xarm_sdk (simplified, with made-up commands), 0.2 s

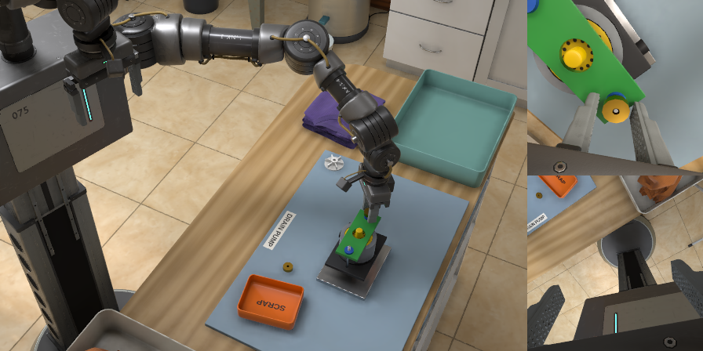R 314 38 1473, 0 0 -100, 0 -100 0, 110. L 574 529 1001, 0 0 -100, -84 55 0, 33. Base. Camera 1213 -418 2281, -51 47 -72, 69 73 -1
right.set_servo_cartesian([314.3, 37.8, 1473.3, 180.0, 0.0, 0.0])
right.set_gripper_position(850)
left.set_servo_cartesian([574.0, 529.0, 1001.2, 179.9, 0.0, -123.1])
left.set_gripper_position(257)
base.move(0.0, 0.0, 0.0)

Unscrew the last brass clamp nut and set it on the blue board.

right.set_servo_cartesian([314.2, 37.5, 1473.2, 180.0, 0.1, 0.0])
left.set_servo_cartesian([574.0, 528.7, 1000.3, 180.0, 0.0, -154.4])
